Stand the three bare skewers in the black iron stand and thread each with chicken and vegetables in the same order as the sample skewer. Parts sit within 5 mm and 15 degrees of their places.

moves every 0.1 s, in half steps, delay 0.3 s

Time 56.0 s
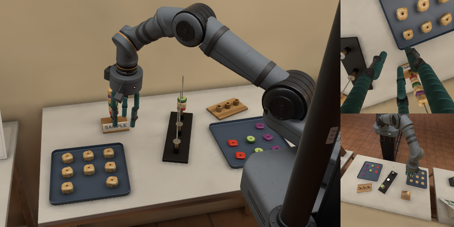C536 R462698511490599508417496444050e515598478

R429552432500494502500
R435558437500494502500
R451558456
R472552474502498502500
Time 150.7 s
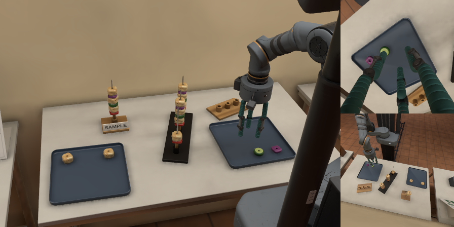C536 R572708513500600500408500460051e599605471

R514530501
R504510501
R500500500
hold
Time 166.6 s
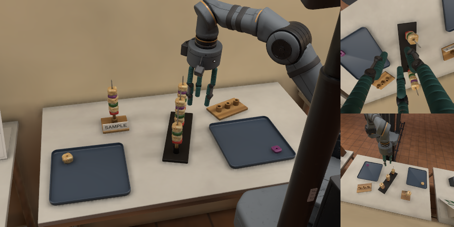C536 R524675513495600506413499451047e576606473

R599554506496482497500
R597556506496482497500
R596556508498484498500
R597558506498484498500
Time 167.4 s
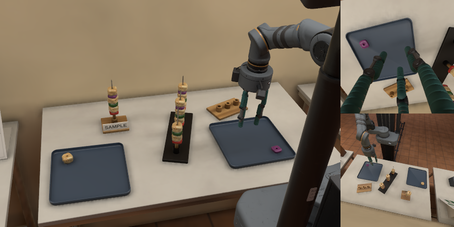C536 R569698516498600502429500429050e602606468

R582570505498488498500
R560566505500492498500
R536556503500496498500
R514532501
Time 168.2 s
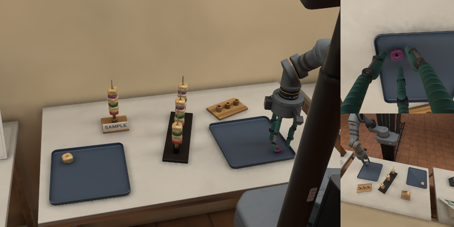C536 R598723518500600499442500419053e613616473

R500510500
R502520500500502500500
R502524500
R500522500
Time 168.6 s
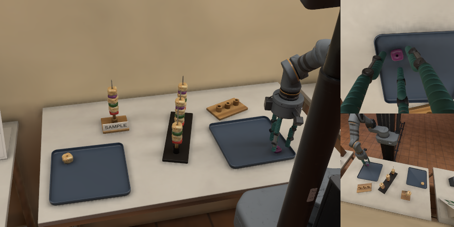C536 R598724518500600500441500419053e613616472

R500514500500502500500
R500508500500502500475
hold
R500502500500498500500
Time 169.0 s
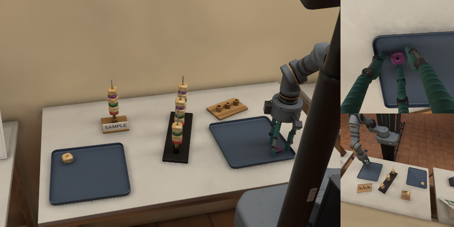C536 R599728518500600500441500420053e613618474

hold
hold
hold
R498474500
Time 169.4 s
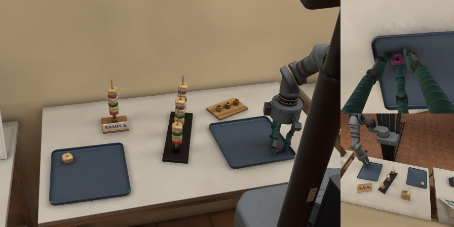C536 R599729518500600500440500420037e613619474

R494444501
R473424501500506500500
R449420499500512500500e481468480
R423428498500514500500e466480487
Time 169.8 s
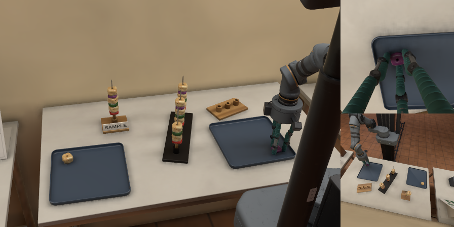C536 R599727518500600500441500420033e613618474

R409440497500516500500
R401446498500516500500
R399446497500518500500
R401446498498518500500
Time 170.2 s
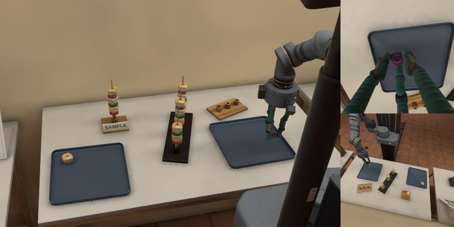C536 R589711518500600500435500424033e610611469

R401446498500518500500
R401448498500518500500
R401448498500518500500
R401450498500518500500e437512519
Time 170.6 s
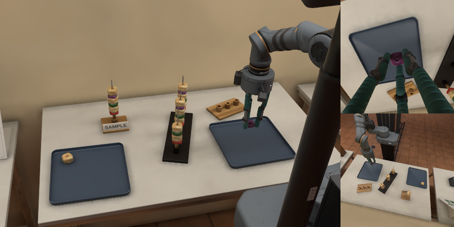C536 R570701517500600500427500432033e599608471

R399452497500518500500
R397454497500518500500
R394456499502516500500
R394464499502516500500
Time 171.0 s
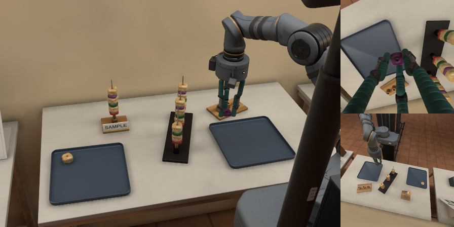C536 R546688517500600500417500444033e586608474

R396470499502514500500
R411480499500510500500
R429490499500506500500
R461498501502504500500
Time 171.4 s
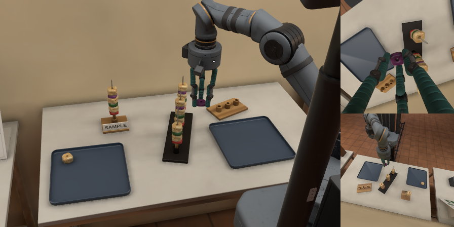C536 R524678516500600500411500455033e569610479

hold
hold
hold
R498506489
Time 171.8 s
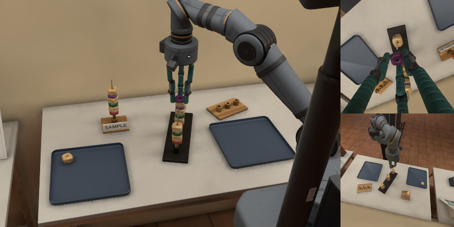C536 R509675516501600500408501460033e555613481

R494512478
R495514481
R498514487
R499520494
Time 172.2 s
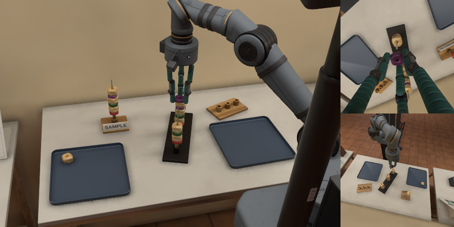C536 R509676515500600500408500460033e556613481

R500528498
R500536500e504524503
R500542500
R498554500
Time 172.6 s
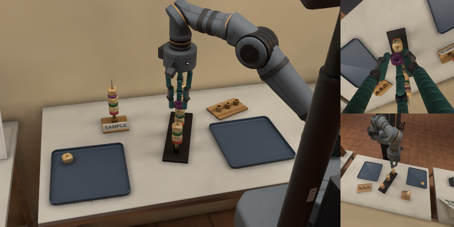C536 R508679512500600500408500460033e556613479

R498562500
R498552500
R500532500
R500516500
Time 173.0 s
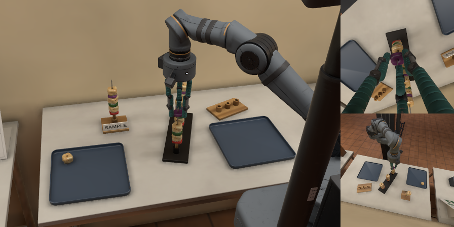C536 R508688512501600500408501460033e557619479

R500510500500500502514
hold
hold
hold
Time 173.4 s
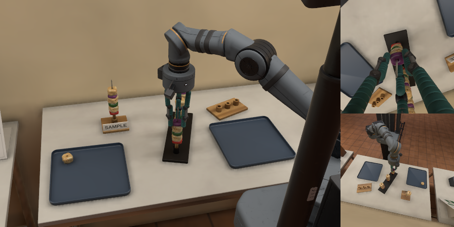C536 R508696512500600500408500460033e557622480

hold
hold
hold
hold
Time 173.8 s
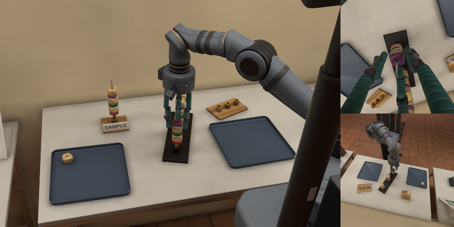C536 R508697512500600500408500460047e557623480

R498468500
R494434499
R474416497502504502500
R450416495501510506503
R420436491500518510500
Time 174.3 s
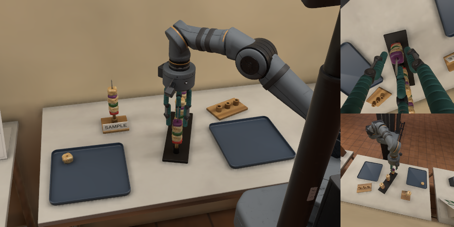C536 R508693512499600500408499460047e557621479

R400464489499522514504e436516502
R388492487501526516500
R386510489501528518500
R386522489502528521500
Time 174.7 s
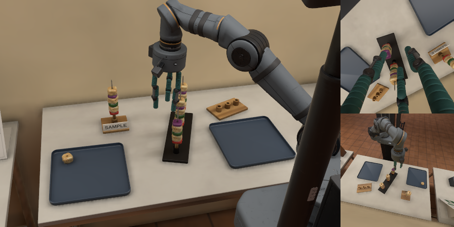C536 R495677510493600500405494469051e551615479

R386530489502528523504
R390538488502528523500
R392544490502530523500e454566487
R394548490501530525500e458568486
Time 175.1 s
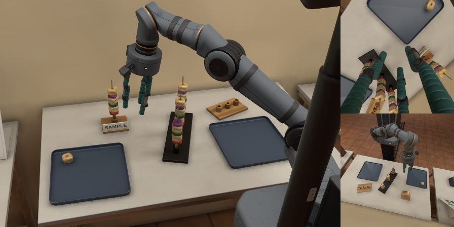C536 R475678508483598503402483486051e537623479

R394552490501530525503e463556481
R398554489502528523500e464548477
R398558489502528523500e458550476
R400562491504528523500e456550473
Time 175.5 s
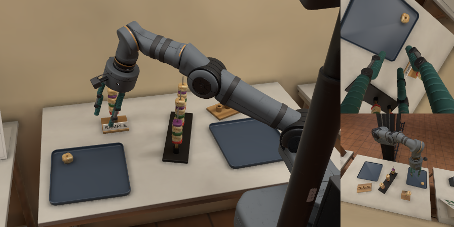C536 R449688506467594509406467509056e526635477

R402564490502526523504e456552473
R408568491502524521500e452554473
R418572493503524519500e455554471
R438570494501516514500
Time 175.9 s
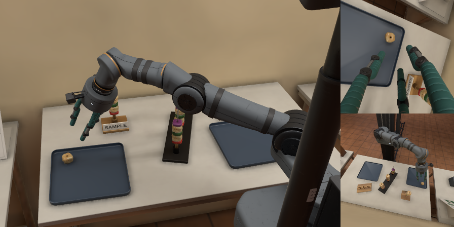C536 R428701504457589518415454527059e516644471

R462558497502508509500
R484536501
hold
hold
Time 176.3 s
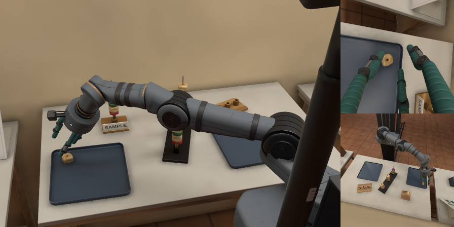C536 R413715502451584524425446538062e506654466

hold
R498506502500500500488
R493510503500500500476
R493512503
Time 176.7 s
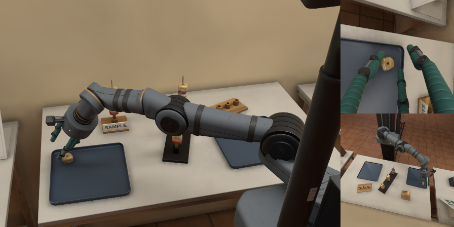C536 R412718502450583526426444538062e504658465

R493512503500500500469
R493510505
R493510503500500500473
R493512503
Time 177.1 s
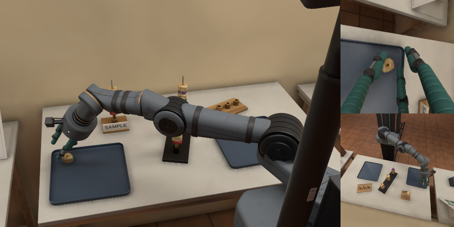C536 R411720503451583526426444538045e503659465

R493514505
R489516506
R489518506
R496512501
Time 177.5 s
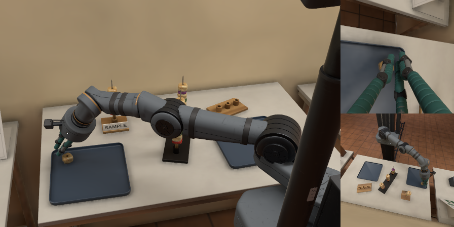C536 R409722504451583525426444538014e501660465

R509504496
R522498490e529478507
R533500488
R536500482
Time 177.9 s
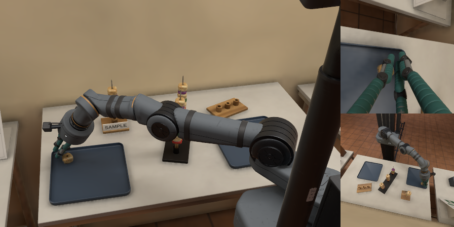C536 R408725504451583525426445538014e499662464

R536500480
R536500480
R536500480
R536500480
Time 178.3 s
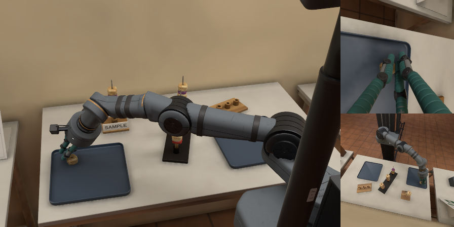C536 R414725501450583526426444538014e506659465

R534502482
R522502490
hold
hold
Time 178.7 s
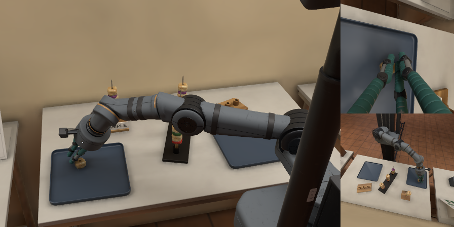C536 R422725497450583526426444538014e515657465

hold
R507486495
R513474494500496498504
R513476494503484494500
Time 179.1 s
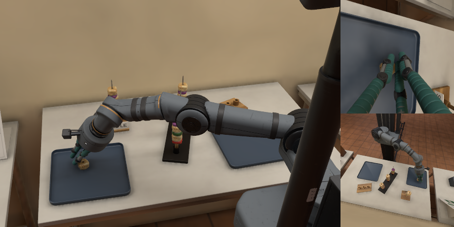C536 R424725496450583526426444538014e517657464

R509490496506472489507
R505496497508468487500
R503498496508468487510
R505496497508470487500
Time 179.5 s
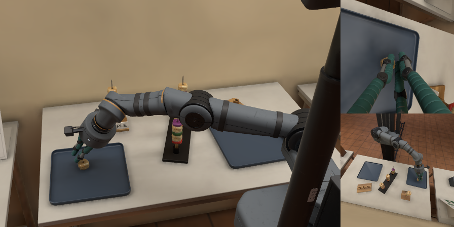C536 R426721495451584523422446531014e519653464

R505498497506470489505
R505498497506470489500
R504498499508470487503
R505498497508470487500
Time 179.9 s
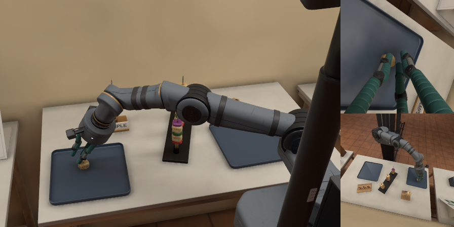C536 R427720494454587518412452508025e518649466

R505498497508470487503
R505498497508470487500
R505498497508470487503
R505500497507470487500
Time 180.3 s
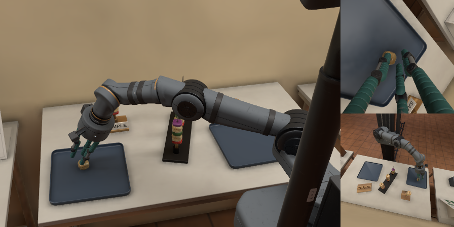C536 R428720494458590513409459488030e515647467

R504498499506470489503
R504498499508470489500
R506498499508470487503
R505498497508470487500
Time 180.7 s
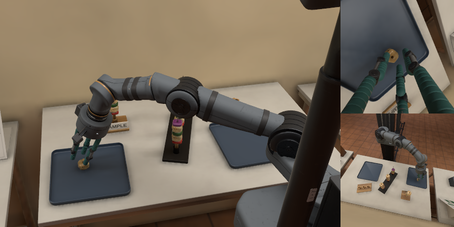C536 R429720493464593510411469465036e511645468

R505498497508470487503
R507498497508470487500
R506498499508470487503
R505500497508470487500
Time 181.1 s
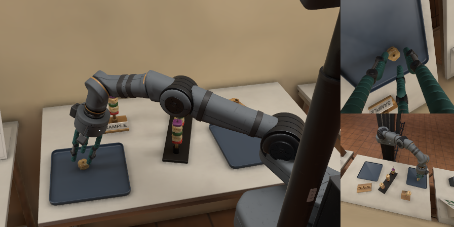C536 R430719492471595507421480442043e507644467

R505500497508470487503
R507498497508470489500
R506498499508472489500
R504498499505484493500
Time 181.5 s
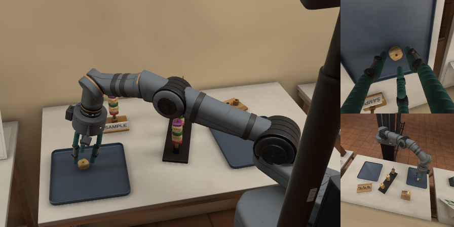C536 R431719492478597507435491425049e503644465

hold
hold
R502500500500500500500
hold
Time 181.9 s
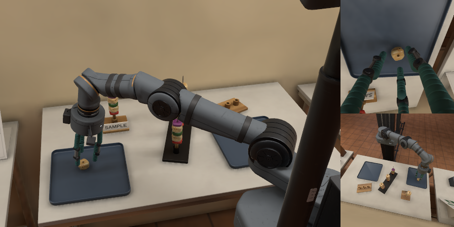C536 R432719492483598509448498415051e500644463

hold
R493516503502494500500
R491530506504488501500
R489536506
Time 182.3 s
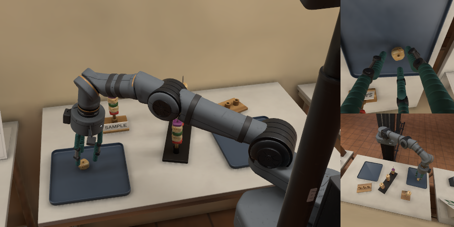C536 R432719492483598509448498415051e500644463

R493530505
R495520503500502502500
R498512502500502502476
hold
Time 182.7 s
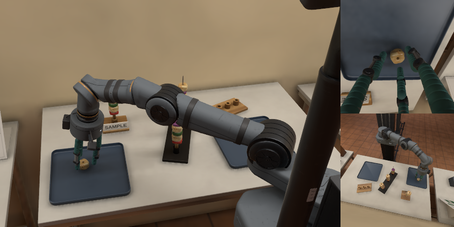C536 R431725493482598509452500412051e498648463

R498502500500498500500
hold
hold
hold
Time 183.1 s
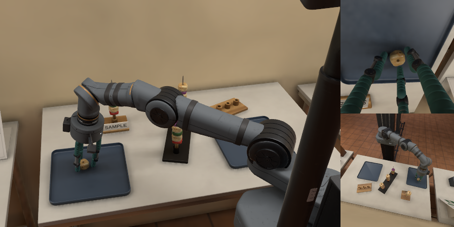C536 R430727493482598509452499413044e498650463

hold
hold
hold
R504478499
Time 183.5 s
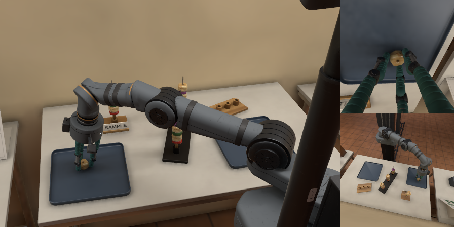C536 R430727493481598509452499412036e498650463

R513454498500500500504
R531430500500506500500
R550420505500514500500e548432513
R566424515498518500500e564430518
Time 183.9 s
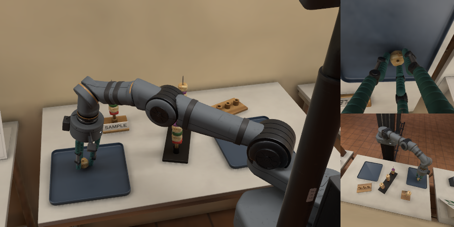C536 R430726493482598509452499412035e498649463

R581436523498520498500
R585442526498522498500
R585444526498522498500
R587444526498524498500
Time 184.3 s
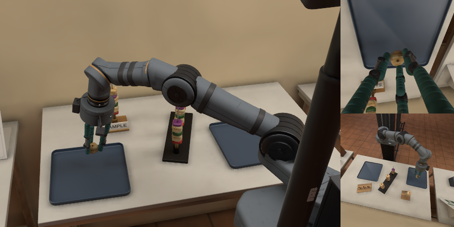C536 R440710494481598512445500416035e508635466

R587444526498524498500
R587444526498524498500
R587444526498524498500
R588446529498524498500
